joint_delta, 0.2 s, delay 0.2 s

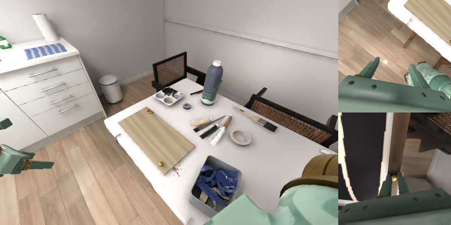R joints -49 6 117 44 79 -103 -49, -416 -481 793, 1 -1 -100, -82 -57 0, 17. L joints 59 50 -51 102 98 -92 19, 538 234 939, 28 -31 -91, -76 -65 -1, 80. Torso joints 324. Base. Head -29 44. Camera 144 -39 1364, 63 -35 -69, -48 -88 0

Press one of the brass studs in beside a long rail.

R500501500497499503497512 B500500500
